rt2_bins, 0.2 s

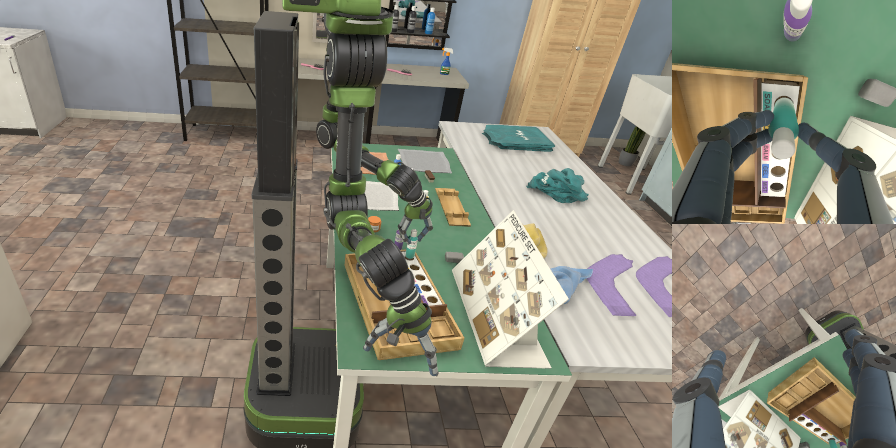R 208 -621 1075, 0 0 -100, -88 47 0, 126, tips 0 -75 146, 12 74 147, -12 74 147. L 341 -11 959, 1 0 -100, 98 20 1, 23, tips 0 22 145, 12 -19 147, -12 -18 146. Base. Camera 10 -1308 1866, 4 83 -56, 100 -1 7

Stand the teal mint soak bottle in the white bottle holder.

0 128 128 128 128 128 128 0 128 128 128 128 128 128 128 128 128 128 128 127 127 130 128 238 128 128 128 128 128 128 128 128 128 128 128 128
